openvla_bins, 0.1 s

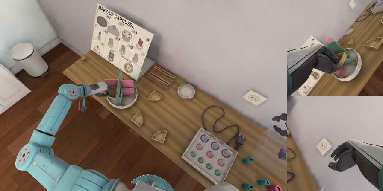R 611 129 745, 7 -3 100, 13 -99 -3, 18, tips 15 30 124, 24 63 126, 6 63 126. L -203 -7 892, 16 32 93, -79 60 -7, 0, tips 16 -39 124, 24 -55 125, 6 -53 125. Base. Camera 923, 1 -47 -88

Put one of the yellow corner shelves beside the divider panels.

128 128 128 128 128 128 48 128 128 128 128 128 128 128 128 128 129 128 128 128 128 128 0 128 128 128 128 128 128 128 128 128 128 128 128
